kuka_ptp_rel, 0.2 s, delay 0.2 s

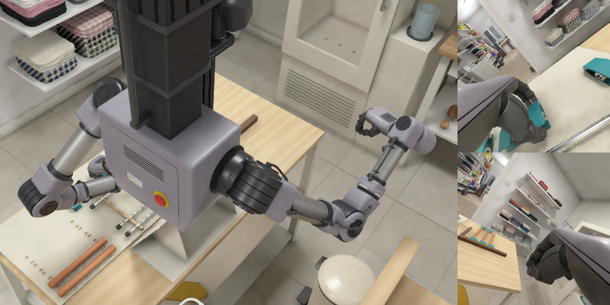R joints 39 27 88 87 -90 -49, 602 -250 1143, 17 47 -87, 30 81 50, 0, tips 13 40 124, 21 50 125, 5 49 125, -12 41 60, -27 39 55. L joints -51 13 119 -32 -77 110, 109 433 826, 0 5 -100, 0 -100 -5, 48, tips 15 -14 124, 23 -77 125, 5 -77 126, -11 -40 66, -27 -37 59. Torso joints 533. Base. Camera -594 -583 2231, 56 39 -73, 62 -79 5

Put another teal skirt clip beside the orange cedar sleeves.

R: GRIP(0.1)
L: PTP_REL {A1 -1.48, A2 1.99, A3 5.44, A4 1.46, A5 -3.67, A6 -1.37}
L: GRIP(31.2)
L: SET_thumb({thumb_x -0.3, thumb_y -1.1, thumb_z -0.2})
L: SET_index({index_x -0.1, index_y 1.4, index_z -0.3})
L: SET_middle({middle_x 0.0, middle_y 1.6, middle_z -0.3})
L: SET_ring({ring_x 0.0, ring_y 0.0, ring_z -2.6})
L: SET_little({little_x 0.0, little_y 0.0, little_z -1.3})
